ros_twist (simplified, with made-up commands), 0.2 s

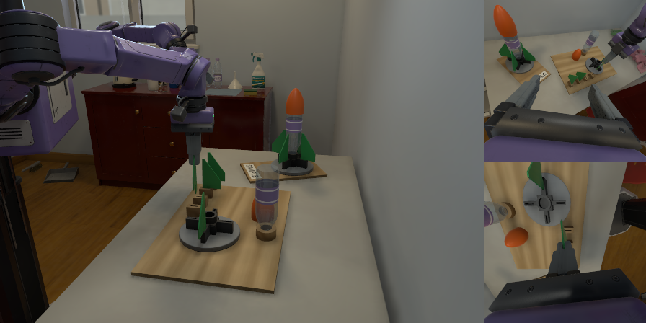R 478 -253 170, -1 0 -100, -98 20 1, 2. L 516 81 309, 41 -68 -61, -81 -58 10, 94. Base. Camera 437 -1103 486, 17 92 -36, 98 -18 0

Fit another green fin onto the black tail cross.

right_twist: {linear: {x: -0.011, y: -0.053, z: 0.002}, angular: {x: -0.04, y: 0.02, z: -1.24}}
right_gripper: {position: 0.000}
left_twist: {linear: {x: 0.000, y: 0.000, z: 0.000}, angular: {x: 0.00, y: 0.00, z: 0.00}}
left_gripper: {position: 0.094}
cmd_vel: {linear: {x: 0.000, y: 0.000}, angular: {z: 0.00}}
